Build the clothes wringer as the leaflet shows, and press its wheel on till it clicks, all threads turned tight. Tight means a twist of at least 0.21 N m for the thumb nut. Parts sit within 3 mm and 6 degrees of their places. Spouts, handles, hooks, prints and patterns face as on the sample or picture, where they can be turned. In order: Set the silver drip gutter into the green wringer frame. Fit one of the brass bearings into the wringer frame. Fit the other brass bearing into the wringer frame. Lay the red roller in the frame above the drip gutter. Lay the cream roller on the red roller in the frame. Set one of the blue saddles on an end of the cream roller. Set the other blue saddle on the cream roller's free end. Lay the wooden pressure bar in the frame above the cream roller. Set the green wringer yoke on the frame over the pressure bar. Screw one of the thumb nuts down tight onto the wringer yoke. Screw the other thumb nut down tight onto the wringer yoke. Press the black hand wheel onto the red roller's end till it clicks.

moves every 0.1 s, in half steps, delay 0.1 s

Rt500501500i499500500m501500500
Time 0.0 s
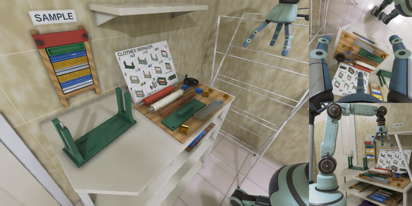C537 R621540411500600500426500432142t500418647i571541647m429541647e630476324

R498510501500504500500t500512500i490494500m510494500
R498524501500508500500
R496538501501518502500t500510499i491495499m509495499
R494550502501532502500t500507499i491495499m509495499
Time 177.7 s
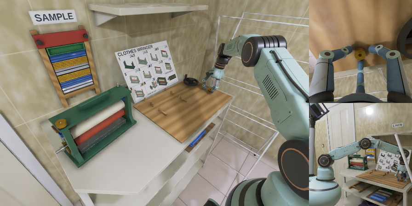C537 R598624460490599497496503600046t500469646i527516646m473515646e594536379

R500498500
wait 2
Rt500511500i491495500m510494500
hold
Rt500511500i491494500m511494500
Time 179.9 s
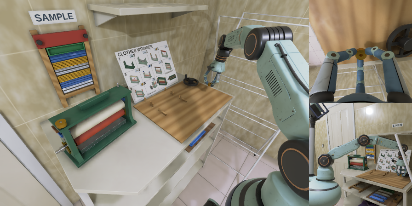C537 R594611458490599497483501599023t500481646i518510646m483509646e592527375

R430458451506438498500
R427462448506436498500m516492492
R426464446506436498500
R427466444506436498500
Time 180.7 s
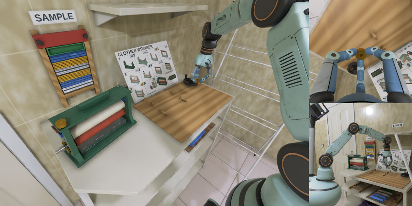C537 R563594435495600501410495543023t500482646i518510646m484509646e575499353

R427462435503436497500t500509496i487493494m513493494
R423462433503436497500t500511495i485492492m515492492
R425462435503436495500i484491492
R423462436503434495500
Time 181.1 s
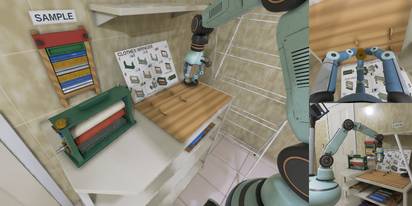C537 R547586421497600503400497496023t500481646i518510646m484509646e570490341

R423462436502436496500
R423462439502436496500
R422462442502436496500
R422464444502436496500
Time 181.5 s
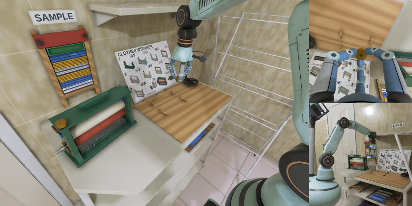C537 R530577407499600505414502448023t500482646i518510646m484509646e566486330

R422466447503436495500
R420466451502436493500
R419468457501436494500
R417472464501436494500
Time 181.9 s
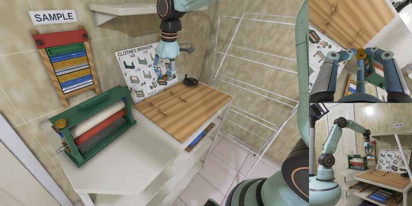C537 R512569396501600507449507414023t500482646i518510646m484509646e563484324

R418474471501436494500
R413476478499434493500
R413482485499436493500
R411486494499436493500
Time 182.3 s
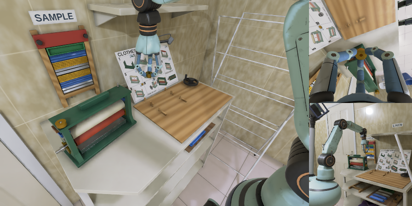C537 R494564389503600508496508400023t500482646i518510646m484509646e555487325

R412492502499436493500
R412502509499438493500
R416510514499442496500
R430524518499450496500
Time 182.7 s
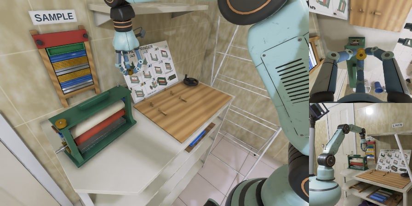C537 R475562389505599510543506410023t500482646i518510646m484509646e541498330

R445534518499462496500
R467536513500478497500
R485532507500490500500
R496518501
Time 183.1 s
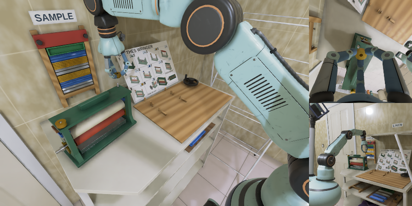C537 R462568393506599510567503426023t500482646i518510646m484509646e529511336

R498506501501500502500
hold
hold
Rt500508496i488493494m512495494
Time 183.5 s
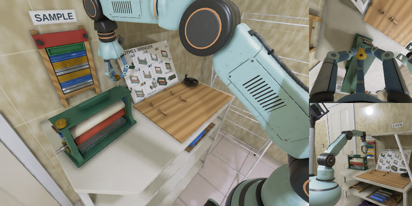C537 R462571393505599511568504427023t500482646i518510646m484509646e529512336

R500502500t500507497i489494495m511495495
R498508501
R497510500
R497510500498502501500
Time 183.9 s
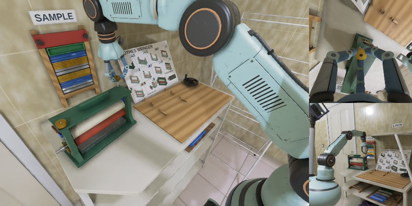C537 R461572393505599511568504427023t500481646i518510646m484509646e529512336

R498510501
R500512500
R500510500
R500510500
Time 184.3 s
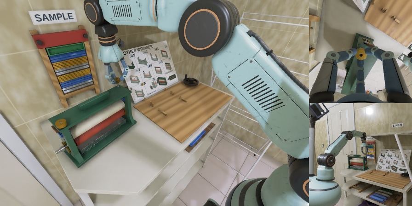C537 R461574393505599510568504426023t500481646i518510646m484509646e529512336

R500510500
R500510500
R500510500
R500512500
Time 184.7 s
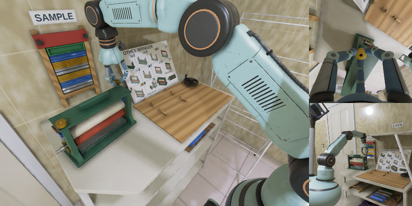C537 R461577393505599510568504426023t500481646i518510646m484509646e529512336

R500510500
R500510500
Rt501509496i487493494
R500500500t501511495i485492492m513493493
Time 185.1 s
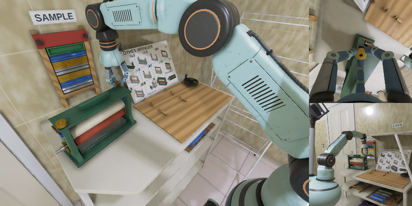C537 R461578393505599510568504426023t500481646i518510646m484509646e529512336

Rt501511495i484492492m514493493
R499500498t501511495
Rt501511495
Rt501511495
hold
R499500498500502500500
R499500498503534503500
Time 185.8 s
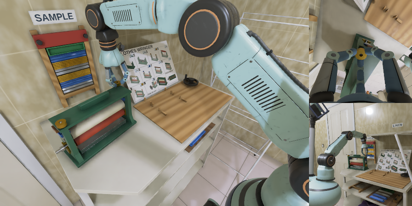C537 R461578393505599510568504426023t500481646i518510646m484509646e529513336

R499500498503576507500
R499500498505598509500t501510496i485493493m512494494
R499500498505604509500
R499500498505604509500
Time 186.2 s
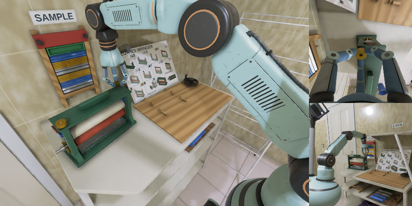C537 R461578394505599510527508404023t500481646i519509646m484509646e529513336

R499500498506604511500t501511495i485495493m511494495
R500500497506604511500t501511495
R500500497506606511500t501511495m511494495
R497500497505604509500t501511495i487495494
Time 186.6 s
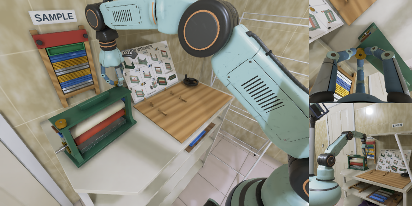C537 R461578394505599510452511413023t500480647i518509645m483509646e529513336

R497500497505604509500
R497500497506606511500
R497500497506606511500
R497500497506604511500
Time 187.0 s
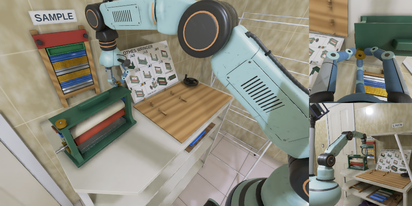C537 R461578394506599510404508473023t500480647i517509644m482508647e529513337

R497502497506604511500t501511495i490494496m514495493
R496502498506604511500
R496500498506604511500
R496500498506604511500
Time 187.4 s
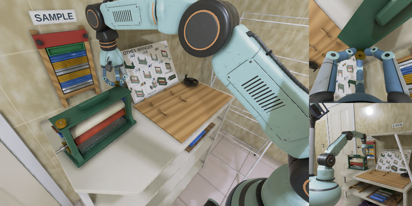C537 R462578394505599510412500548023t500480646i516510644m482508647e529513337

R496502498506606511500m516495493
R496502498506604511500
R496502498506604511500
R496502498506604511500i490492495m516494491
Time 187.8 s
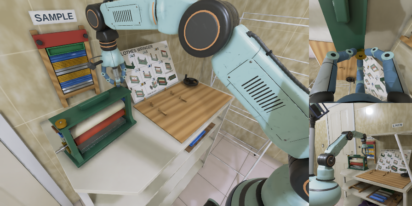C537 R462578393505599509471492595023t500482645i516511645m482509648e529513337

R496500501506604511500
R496500501506604511500
R496502501506606511500
R497500500506606511500
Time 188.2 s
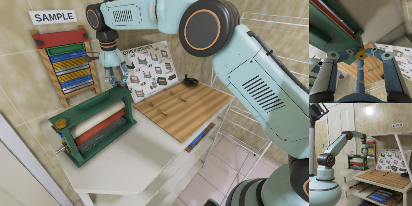C537 R461578393505599509546489588023t500482645i517511646m482510647e529513336

R497500500506604508500
R498500501506604508500
R498500501506604511500
R498500501506604511500
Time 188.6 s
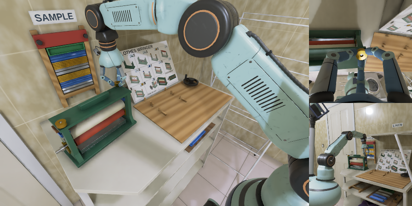C537 R461579393505599510595492529023t500483645i519511646m484511646e529513336

R498500501505602509500
R500500500504568505500
R500500500501526502500t501508497i486493494m512491494
R500500500500506500500t501505498i489495495m508493496
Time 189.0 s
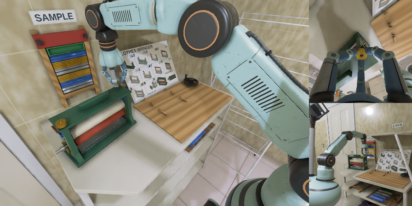C537 R461579393505599510593499463023t500482645i520510646m485511646e529513336

Rt501505498i489496495
Rt501504498i490496496m507495497
R500502500500498500500t500502500i496498499m503498499
R500502500500496500500t500499500i501500500m500501500
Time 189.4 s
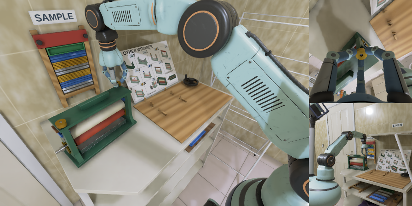C537 R461579393505599510592499460023t500481646i519510646m484510646e529513337

R500502500500494500500t500498500i503501500m498502500
R500502500500492500500t500496500i504502500m496503500
R500500500499462496500t500494500i504503500m494503500
R500498500497424493500i502502500
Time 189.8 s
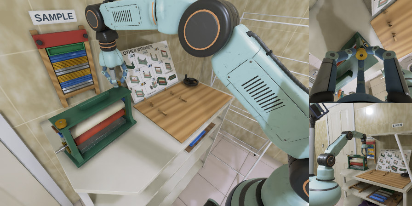C537 R461579393505599510593499464029t500479646i522511646m482512646e529513336

R500500500495402491500t500497500i500501500
R500500500494398489500m498500500
R500500500494396489500
R498500501495396491500
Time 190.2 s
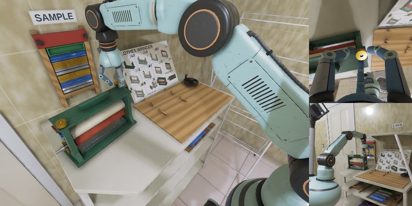C537 R461579393505599510595492529037t500474646i524513647m477514646e529513336

R501500502495396491500t500499500
R501500502494396489500
R500500500494398489500
R500500500495398491500
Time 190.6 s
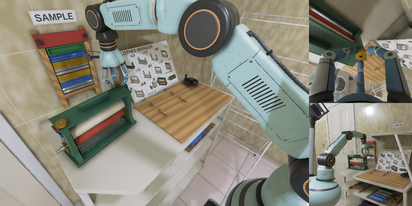C537 R461579393505599510546489588038t500473646i524513646m477514646e529513336

R500500500495398491500
R500500500494396489500
R500500500494398489500
R500500500494398489500
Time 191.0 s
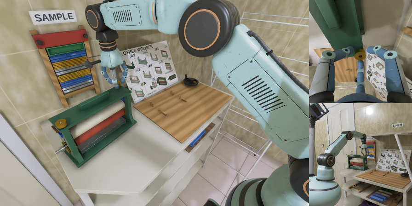C537 R461579393505599510471492595038t500473646i524513646m477514646e529513336

R500500500495396491500
R500500500495398491500
R500500500494398489500
R500500500494398489500
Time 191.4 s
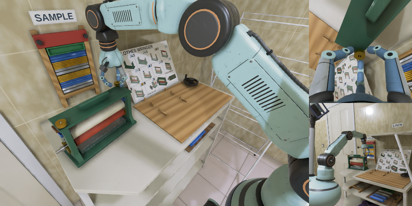C537 R461579393505599510412499548038t500473646i524513646m477514646e529512336

R500500500495398491500
R500500500495398491500
R500500500494396489500
R500500500494396489500
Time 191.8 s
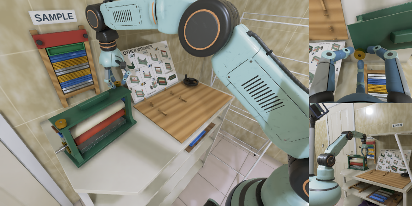C537 R461579393505599510404507473038t500473646i524513646m477514646e529513336

R501500502495396491500
R501500502495396491500
R500500500495398491500
R500502500495396491500
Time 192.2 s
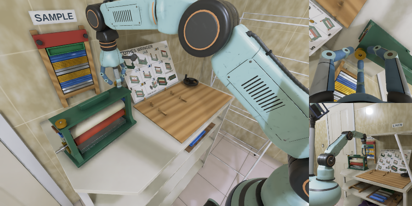C537 R461579394505599510451511413038t500473646i524513646m477514646e529513337

R500500500495396491500
R500500500496396488500
R500500500496398488500
R500500500495398491500
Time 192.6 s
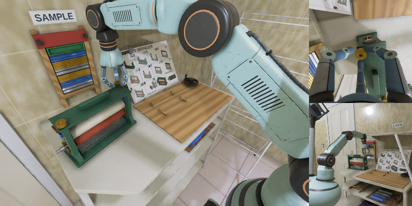C537 R461579394505599510527508404038t500473646i524513646m477514646e529513337

R500500500496432495500
R500500500499472498500
R500500500
hold
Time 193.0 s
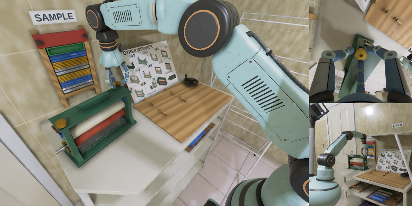C537 R461579394505599510570504429038t500473646i524513646m477514646e529513336

R500500500500502500500t500502500i497499500m502498500
R500500500500504500500t500504500i496498500m504498500
R500500500500504500500i496498500m504498500
R500500500500504500500t500504500i496498500m504498500
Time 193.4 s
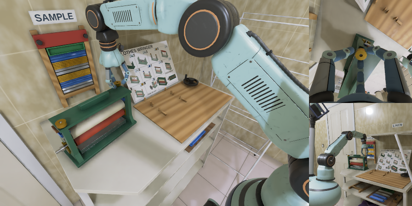C537 R461579394505599510570504428034t500475646i522513647m478513646e529513336

R500500500500506500500t500504500i496498500m504498500
R500500500500506500500t500504501i500500499m504498500
R500500500501508502500t500504500i500500499m504497500
R500500500503540503500t500501500i496498499m502498499
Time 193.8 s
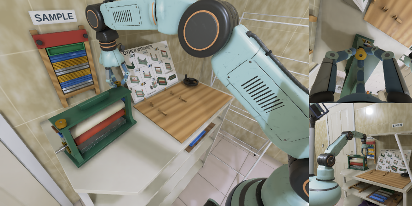C537 R461579394505599510567504426027t500479646i520511647m482511647e529513337

R500500500503582507500t500504497i490494496m507495496
R500502500506606511500t500507496i488493495m509494494
R500500500506610511500t500508496i488494495m509493495
R500500500506612511500t500509496i488494495m510493495
